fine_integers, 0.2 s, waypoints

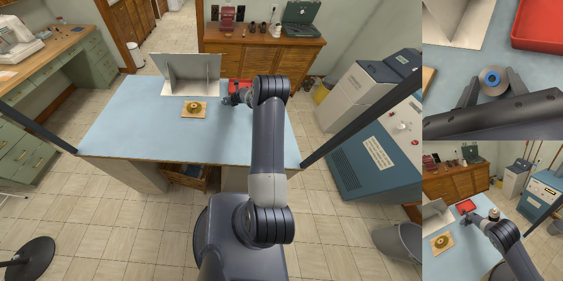R 768 105 856, 61 35 -71, 49 -87 -1, 51. Base. Head 4 56. Camera 12 159 1492, 56 4 -83, 7 -100 0
76761,10467,85582,-26437,-6914,-10826,5057,0,0,0,683,9776

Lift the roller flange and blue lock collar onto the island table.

76755,10425,85495,-26447,-6891,-10793,6458,8,-1,-2,670,9756
